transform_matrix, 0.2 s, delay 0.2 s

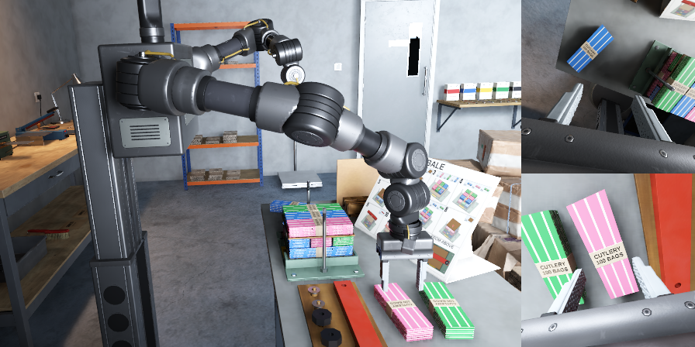R 617 -352 76, 1 -1 -100, -100 5 -1, 67. L 444 265 309, 1 0 -100, 19 -98 0, 70. Base. Camera 284 -1191 583, 3 96 -27, 100 -4 -3
right matrix: -0.049 -0.999 0.009 0.617 -0.999 0.049 -0.005 -0.352 0.005 -0.010 -1.000 0.076; gripper: 0.067
left matrix: 0.982 0.189 0.009 0.444 0.189 -0.982 -0.002 0.265 0.008 0.004 -1.000 0.309; gripper: 0.070
base: 0.000 0.000 0.000

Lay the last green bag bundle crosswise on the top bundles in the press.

right matrix: -0.049 -0.999 0.001 0.625 -0.999 0.049 -0.004 -0.352 0.004 -0.002 -1.000 0.070
left matrix: 0.982 0.189 -0.002 0.454 0.189 -0.982 -0.002 0.264 -0.002 0.002 -1.000 0.305
base: 0.081 0.000 0.000
